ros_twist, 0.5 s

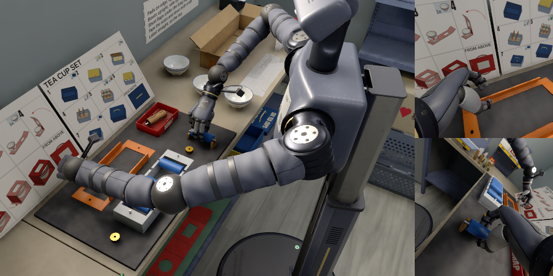R 376 -176 49, 5 13 -99, 32 94 14, 27, tips 15 25 124, 24 67 125, 6 67 125, -10 41 57, -21 40 52. L 717 90 65, -16 -47 -87, -95 32 0, 30, tips 15 -24 124, 24 -70 125, 6 -69 125, -10 -40 66, -21 -39 60. Base. Camera 206 921 1055, 10 -73 -68, -99 -17 3

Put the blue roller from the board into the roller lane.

right_twist: {linear: {x: 0.023, y: 0.058, z: 0.121}, angular: {x: 0.00, y: 0.00, z: 0.00}}
right_gripper: {position: 0.012}
right_thumb: {thumb_x: 0.000, thumb_y: 0.000, thumb_z: 0.000}
right_index: {index_x: 0.000, index_y: 0.000, index_z: 0.000}
right_middle: {middle_x: 0.000, middle_y: 0.000, middle_z: 0.000}
right_ring: {ring_x: 0.000, ring_y: 0.000, ring_z: 0.000}
right_little: {little_x: 0.000, little_y: 0.000, little_z: 0.000}
left_twist: {linear: {x: 0.000, y: 0.000, z: 0.000}, angular: {x: 0.00, y: 0.00, z: 0.00}}
left_gripper: {position: 0.030}
left_thumb: {thumb_x: 0.000, thumb_y: 0.000, thumb_z: 0.000}
left_index: {index_x: 0.000, index_y: 0.000, index_z: 0.000}
left_middle: {middle_x: 0.000, middle_y: 0.000, middle_z: 0.000}
left_ring: {ring_x: 0.000, ring_y: 0.000, ring_z: 0.000}
left_little: {little_x: 0.000, little_y: 0.000, little_z: 0.000}
cmd_vel: {linear: {x: 0.000, y: 0.000}, angular: {z: 0.000}}
